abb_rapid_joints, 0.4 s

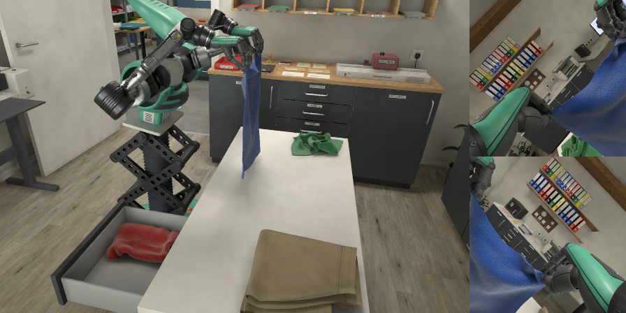R joints 124 82 -68 124 80 -70 29, 478 -267 1244, 53 1 -85, 82 27 51, 1, tips 15 38 125, 21 54 127, 3 54 126, -13 47 122, -28 49 109. L joints 118 26 -64 116 52 -99 62, 472 -16 1240, 52 1 -85, -82 26 -50, 0, tips 15 -46 124, 23 -55 127, 5 -46 124, -12 -47 122, -28 -49 110. Torso joints 208. Base. Camera 740 -1414 1520, -22 86 -47, 97 26 2
T_ROB_R: MoveAbsJ [124.0,81.6,-67.9,124.0,80.4,-69.5,28.7], vmax, fine, tool0;
T_ROB_R: g_MoveTo 0.7;
T_ROB_R: Set_thumb [15.2,38.3,124.6];
T_ROB_R: Set_index [20.8,53.9,126.7];
T_ROB_R: Set_middle [3.0,54.1,126.4];
T_ROB_R: Set_ring [-12.7,47.3,121.7];
T_ROB_R: Set_little [-27.6,49.1,109.4];
T_ROB_L: MoveAbsJ [118.2,25.5,-63.9,115.7,52.2,-99.0,61.5], vmax, fine, tool0;
T_ROB_L: g_MoveTo 0.0;
T_ROB_L: Set_thumb [14.9,-46.1,124.2];
T_ROB_L: Set_index [22.8,-55.3,127.1];
T_ROB_L: Set_middle [4.6,-46.2,123.6];
T_ROB_L: Set_ring [-12.2,-46.6,121.9];
T_ROB_L: Set_little [-28.0,-48.6,109.6];
Set_torso [207.6];
Set_base [0.0,0.0,0.0];

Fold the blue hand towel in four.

T_ROB_R: MoveAbsJ [124.1,83.4,-66.3,120.3,83.1,-68.9,22.9], vmax, fine, tool0;
T_ROB_R: g_MoveTo 0.0;
T_ROB_R: Set_thumb [19.3,72.3,108.1];
T_ROB_R: Set_index [19.3,30.4,116.3];
T_ROB_R: Set_middle [4.6,42.4,120.2];
T_ROB_R: Set_ring [-12.7,47.8,121.6];
T_ROB_R: Set_little [-27.0,49.2,109.2];
T_ROB_L: MoveAbsJ [120.3,20.2,-64.3,110.9,50.8,-99.1,61.7], vmax, fine, tool0;
T_ROB_L: Set_thumb [19.3,-77.6,107.7];
T_ROB_L: Set_index [19.3,-32.2,117.4];
T_ROB_L: Set_middle [4.7,-41.2,120.7];
T_ROB_L: Set_little [-27.9,-48.6,109.6];
Set_base [0.0,-0.2,0.0];
